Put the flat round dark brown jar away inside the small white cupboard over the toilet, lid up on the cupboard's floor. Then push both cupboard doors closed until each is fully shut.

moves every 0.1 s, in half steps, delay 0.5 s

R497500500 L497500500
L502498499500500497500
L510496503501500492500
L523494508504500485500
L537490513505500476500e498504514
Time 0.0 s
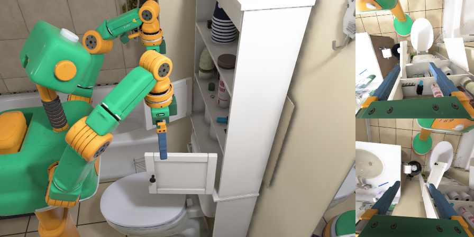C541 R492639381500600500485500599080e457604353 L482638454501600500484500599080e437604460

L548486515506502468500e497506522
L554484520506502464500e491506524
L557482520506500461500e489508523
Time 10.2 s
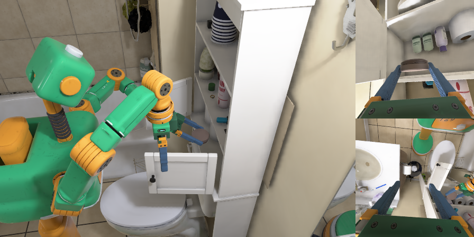C541 R492651381500600499485501599080e457616352 L525710461585552491510500599072e436663496

R497542500e503544500 L498542497e502542499
R498542497e503542500 L498540497e502540499
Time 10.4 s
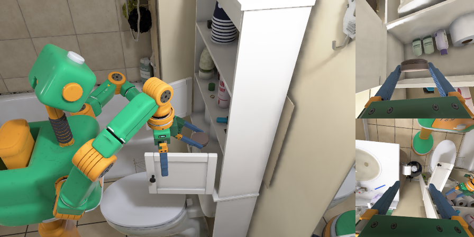C541 R492657381500600500485500599080e457620352 L526716461585552491510500599072e436668496

R498544497e502542499 L499540498e502542499
R498540497e501542502 L499538498e502540499
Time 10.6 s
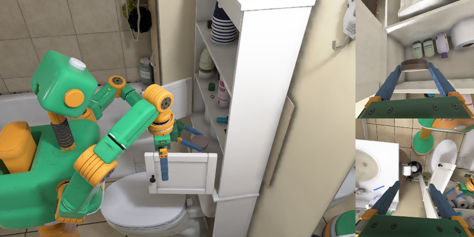C541 R492661380500600500485500599080e457625352 L525721461585552491510500599072e436672496

R498540497e502542503 L499540498e502540499
R498540497e502544503 L498540497e502540499
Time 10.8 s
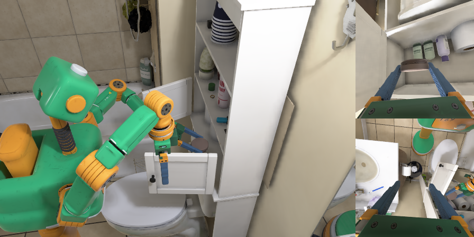C541 R492666381500600500485500599080e457629352 L525725461585552491510500599072e436676496

R496542498e501544502 L498540497e500542500
R496542498e501544502 L499540498e500542500
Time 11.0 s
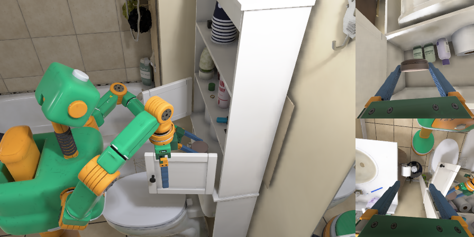C541 R492670381500600500485500599080e457634352 L525729461585552491510500599072e436681496

R498542497e502544503 L497540500e500542500
R499542498e502544503 L497540500e500542500
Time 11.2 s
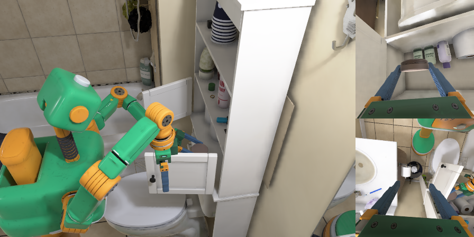C541 R492674381500600500485500599080e457638351 L526734461585552491510500599072e436685496

R499540498e504544505 L499538498e502540499
R498532497e504544509 L499532498e500536500
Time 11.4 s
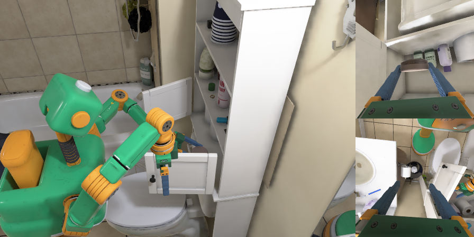C541 R492679381500600500485500599080e457642352 L525738461585552491510500599072e436689496

R498522497e503536510 L498520497e500528500
L498508497
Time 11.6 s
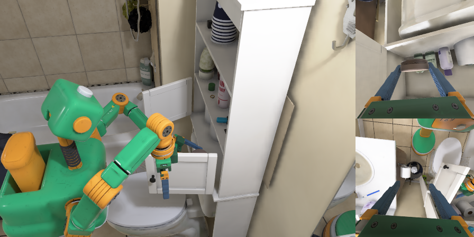C541 R491683381500600500485500599080e456647352 L525742461585552491510500599072e436694496

L499502498
hold
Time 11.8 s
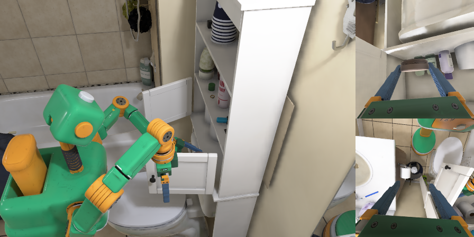C541 R492687381500600500485500599080e457651352 L525747461585552491510500599072e436698496

hold
hold
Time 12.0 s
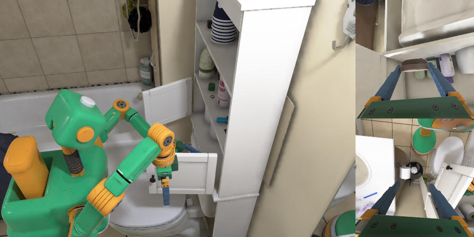C541 R492691381500600499485500599080e457656352 L525750461585552491510500599072e436702496

L508502497
L521504495
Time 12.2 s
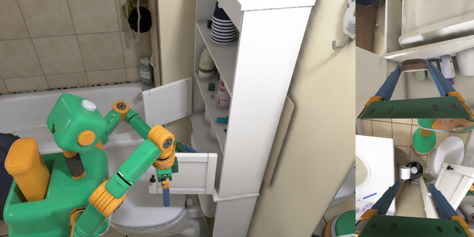C541 R492692381500600500485500599080e457658353 L525751461585552491510500599072e436704496

L542510494500502500500
L559514492
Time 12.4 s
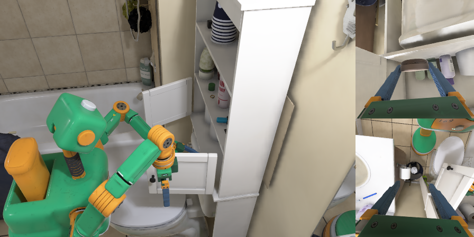C541 R492692381500600500485500599080e457658353 L525752461585552491510500599072e436704496

R499502498 L570518491
L575520490502500499500
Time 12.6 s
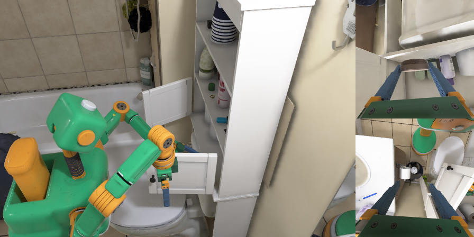C541 R492692381500600500485500599080e457658353 L526752461585552491510500599072e436704496

L573520491
L569518492
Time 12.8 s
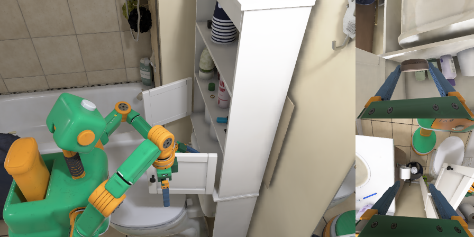C541 R491692381500600499485501599080e457658353 L529752460585552491511500599072e438704495

L554518493502500499500
L538520494
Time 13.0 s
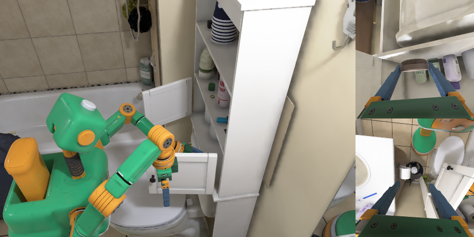C541 R492692381500600499485501599080e457658353 L536754460585552490511501599072e443704492

L522518496
L509516499500500500510
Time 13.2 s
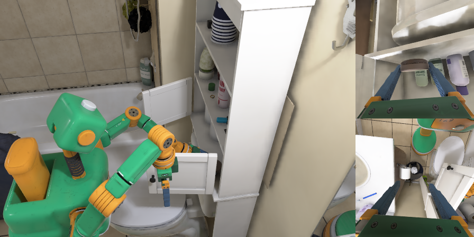C541 R492692381500600499485501599080e457658353 L544757459585552490512500599072e449705488

L502510499
hold
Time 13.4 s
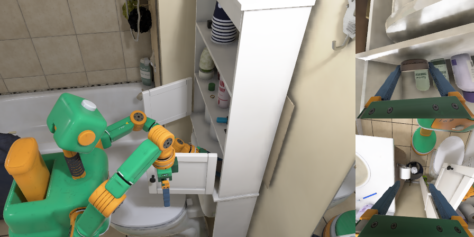C541 R492692381500600499485501599080e457658353 L551759458585552490512500599072e455707483

hold
hold
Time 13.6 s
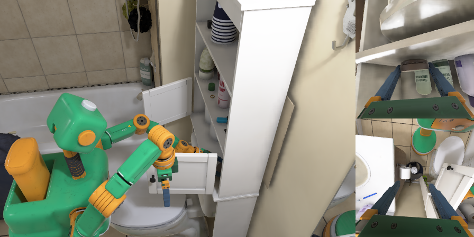C541 R492692381500600499485501599080e457658353 L555761457585552490512500599072e459708479

hold
L486494501
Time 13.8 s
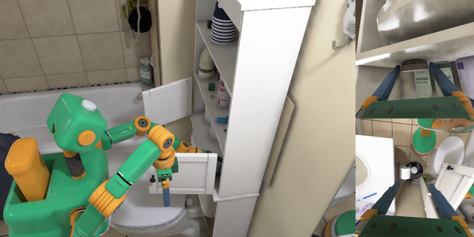C541 R492692381500600500485500599080e457658353 L556762457585552490512500599080e460709477

L472488503
L454478504
L436466504500500500460
L425450505500500500460
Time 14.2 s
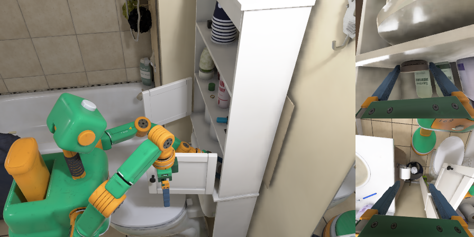C541 R492692381500600500485500599080e457658353 L556763457585552490512500599080e460710477

L420438509500500500460
L419432517497496502460
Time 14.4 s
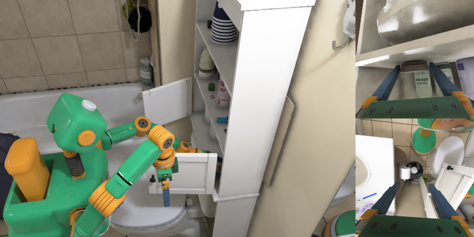C541 R492692381500600500485500599080e457658353 L555762458585552490512500599080e460710477

L423430527496490505466
L430432544495484506500
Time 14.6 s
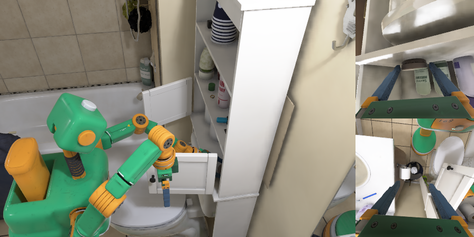C541 R492692381500600500485500599080e457658353 L551760458585552490512500599080e456708482

L438434558491478509500
L441436568488472511500
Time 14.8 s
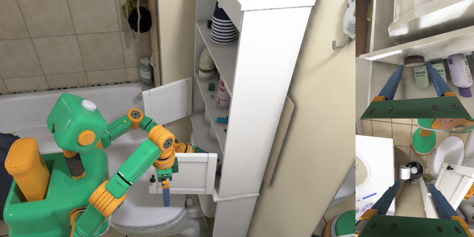C541 R492692381500600500485500599080e457658353 L543755459585552491511499599053e450706488

L443436571488470511500
L446438572487470509500
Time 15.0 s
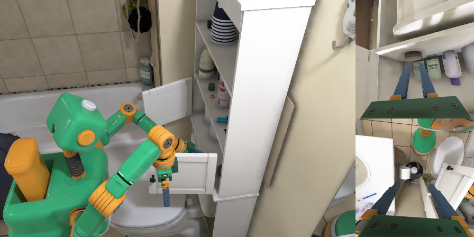C541 R492692381500600500485500599080e457658353 L535748461585552492510500599013e442702493

L447438573486468508500
L445436575486468508500
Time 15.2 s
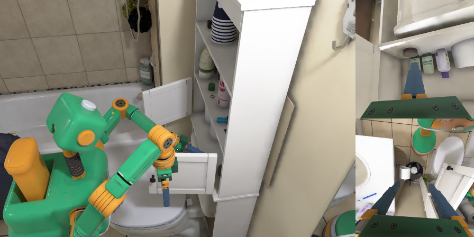C541 R492692381500600500485500599080e457658353 L528741466584554495505502600000e435699496

R498502497500500500460 L444436573485468506500
R500504503500498497460 L444434573484466505500
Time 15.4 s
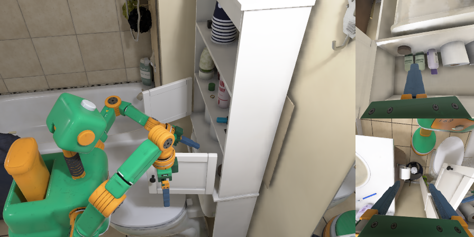C541 R492692381500600500485500599080e457658353 L522734473582557501495506600000e428698498

R501506512501494492460 L444434573485466503500
R506512525502488486460e500502493 L445436575484466502500
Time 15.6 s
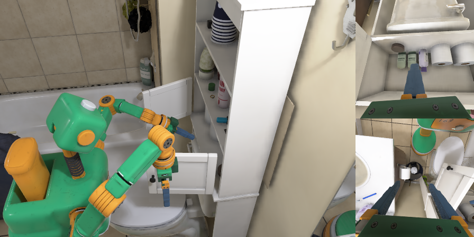C541 R492692381500600500485500599080e457658353 L516728481580560507484510598000e422698499

R510518537504482482461 L444440576484464499500
R514522547506478478500 L441446578483464497500
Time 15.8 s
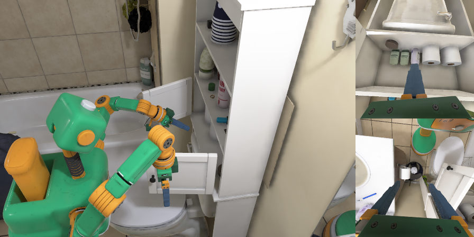C541 R492692381500600500485500599080e457658353 L512723487578561511476513596000e418699499

R515524551509476476500e503502488 L437454580485466496500
R513522555511474475500 L435464584486466495500
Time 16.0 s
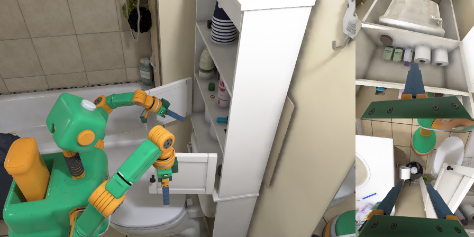C541 R492693381500600500484500599057e457658353 L505714496575564517463520591000e416699499

R513522555512474476500 L434474586486466495500
R513522555512474476500e515510489 L431482588488468494500
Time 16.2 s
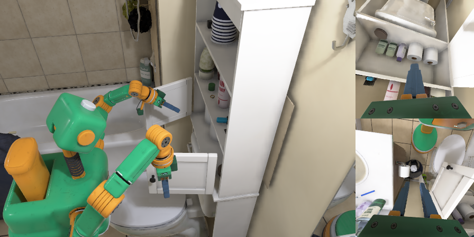C541 R492694384505600500480501598018e456658352 L500707504572566521453525584000e416698499

R514524557513474478500e517512490 L431490588490468493500
R515522558516474478500 L433498588490468493500
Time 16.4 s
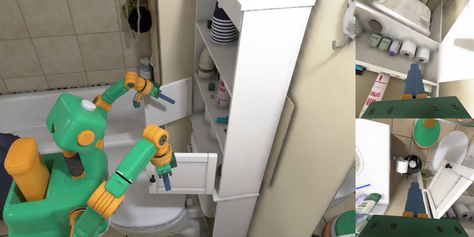C541 R494696389512599502473501596000e456658352 L494702513570567526443530576000e415697499

R514522557516474478500 L436508582491470491500
R512520553516476478500 L456536555495478494500
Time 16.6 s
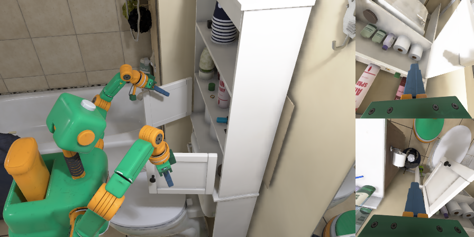C541 R496699395521598507464501593000e457658350 L487698522568567529436536568000e414697499

R510516547514478482500 L474560526499486496500
R505512534512484489500 L490558507
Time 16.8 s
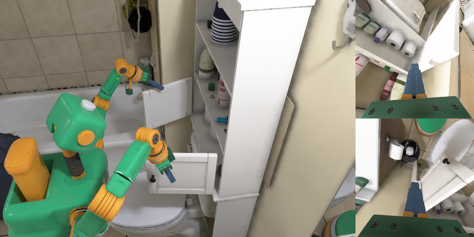C541 R497701400528595512456502590000e458659350 L481696531566567533430541559000e413697499

R503508520510490493500 L498540497
L498518494
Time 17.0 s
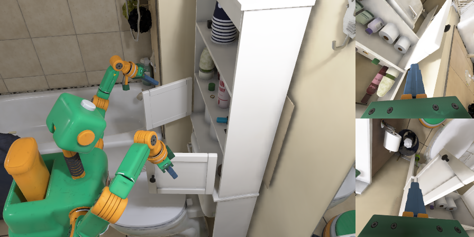C541 R499704407534592520448501585000e459660349 L474695540565567537425545549000e413697499

hold
R499500498
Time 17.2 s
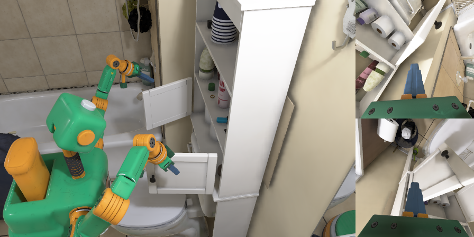C541 R501706413539588527441502580000e460660349 L469698547564566540423549542000e411699499

hold
L500500497
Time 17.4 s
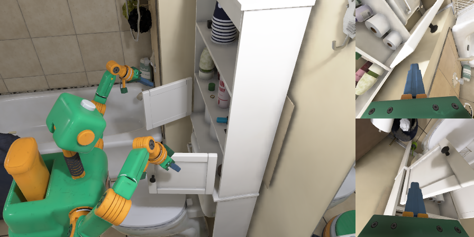C541 R501707417541585533436501577000e461661348 L468705548563566542423549540000e408705499

R498500504 L506500488
R499500513 L511498477
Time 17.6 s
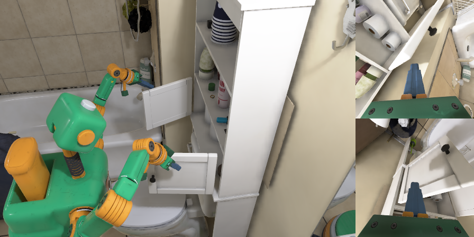C541 R502708418542584536434501575000e461661348 L468708548563566542422549540000e406707499

R501500524500498497500 L518498464
R502498536502498496500 L527500453497504500500
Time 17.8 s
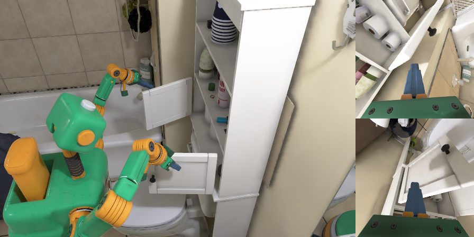C541 R502708418542584536434500575000e461661348 L468708548563566542422549540000e406707499

R503498548505498494500 L536500441497510500500
R505500554509496491500 L543498434497516500500
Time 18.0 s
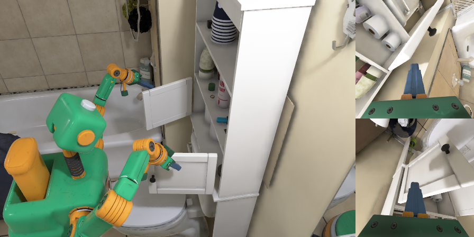C541 R502708418542584536434500575000e462661348 L468708548563566542422549540000e406707499

R510500557512494489500e497500537 L549498435498518501500
R514498559512494486500 L554498438498518501500
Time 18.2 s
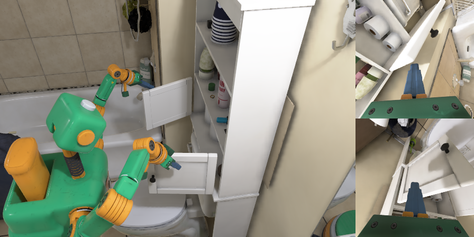C541 R502708420541584536434500575000e462661350 L469708546563566542422549540000e406707499

R521498559514494485500 L559498442497518500500
R525498558515494487500 L563498447497520500500
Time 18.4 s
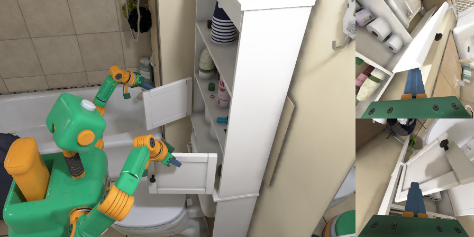C541 R502708424542583536434501575000e462661353 L472708541563566541422549540000e406707499

R532498554515492487500 L566498454499520498500
R538496549515492487500 L570498461499520498500
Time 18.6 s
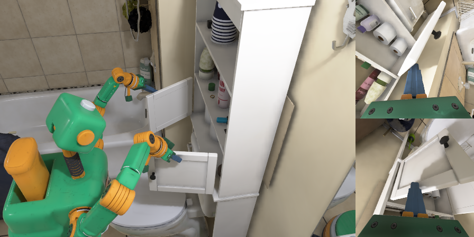C541 R503708429544581538433502574000e463662357 L476708535565566538424549543000e407707499

R542496544514494485500 L572496467499518498500
R547498540515494484500 L573498471499518498500e542462494
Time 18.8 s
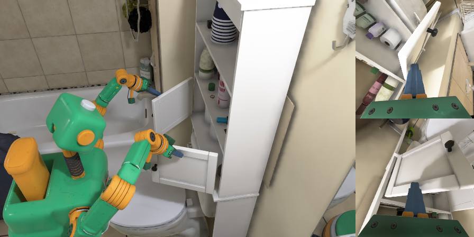C541 R504708436547578542432502573000e462662361 L482708529566567534426548547000e408705499

R550498535517494485500 L573498478499518498500
R553496528517494485500 L571496488499518498500
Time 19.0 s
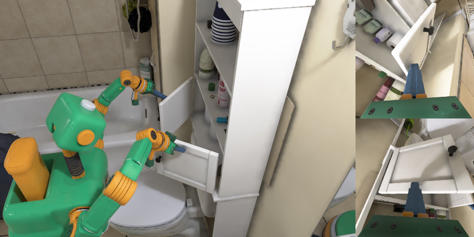C541 R507708442549574546430502572000e463663365 L489708523568568529429549552000e411702499

R551496522513494488500 L561496492500514500500
R543496515510496490500 L549496496502508499500
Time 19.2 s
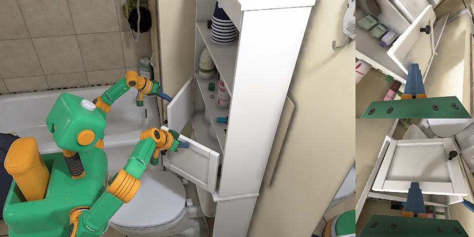C541 R511708447551569551428502570000e465665368 L496708519570568524433549556000e414699499

R533496511507498492500 L538496497
R525498507 L526496498
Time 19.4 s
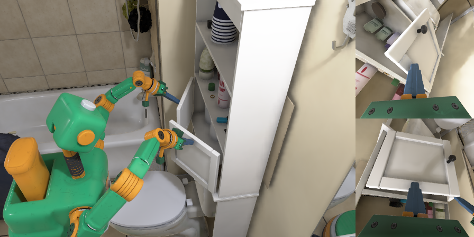C541 R516708452554564555427502568000e466668371 L504708516570568519436549560000e419696499

R517498503503500498500 L517496500500500497500
R512498499 L512496499
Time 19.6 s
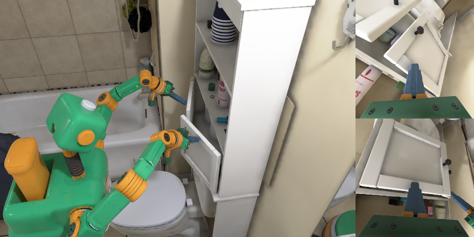C541 R521708455555558560426502567000e469671372 L511708515571569514440549563000e424692497

R506498498 L506498498
hold
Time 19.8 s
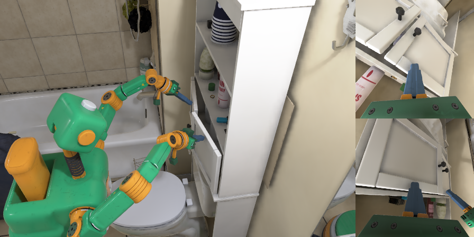C541 R526708457556555563424502565000e471674373 L517708515571569512442549565000e429690495

hold
hold
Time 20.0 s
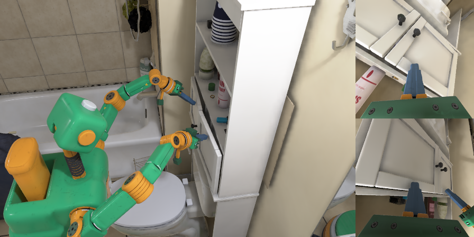C541 R529708458556553563424503565000e472676375 L519708515571569512442549565000e432689494

R500500497
R495498496 L493498498
